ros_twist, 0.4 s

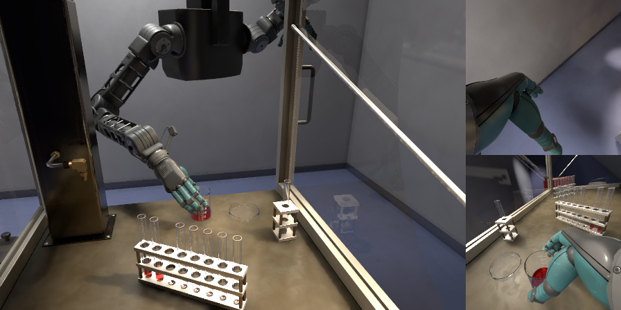R 504 -397 65, 27 58 -77, 91 -42 0, 78, tips 15 0 124, 21 93 125, 4 94 125, -12 94 122. L 364 148 445, 1 -12 -99, -67 -74 9, 96, tips 15 12 123, 21 -106 124, 4 -106 125, -13 -107 122. Camera 1180 -842 501, -71 60 -36, 64 77 0

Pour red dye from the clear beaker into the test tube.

right_twist: {linear: {x: 0.001, y: 0.002, z: -0.008}, angular: {x: 0.00, y: 0.00, z: 0.00}}
right_gripper: {position: 0.076}
right_thumb: {thumb_x: 0.000, thumb_y: 0.008, thumb_z: 0.000}
right_index: {index_x: 0.000, index_y: -0.005, index_z: 0.001}
right_middle: {middle_x: 0.000, middle_y: -0.005, middle_z: 0.000}
right_ring: {ring_x: 0.000, ring_y: -0.007, ring_z: 0.000}
left_twist: {linear: {x: 0.000, y: 0.000, z: 0.000}, angular: {x: 0.00, y: 0.00, z: 0.00}}
left_gripper: {position: 0.096}
left_thumb: {thumb_x: 0.000, thumb_y: 0.000, thumb_z: 0.000}
left_index: {index_x: 0.000, index_y: 0.000, index_z: 0.000}
left_middle: {middle_x: 0.000, middle_y: 0.000, middle_z: 0.000}
left_ring: {ring_x: 0.000, ring_y: 0.000, ring_z: 0.000}
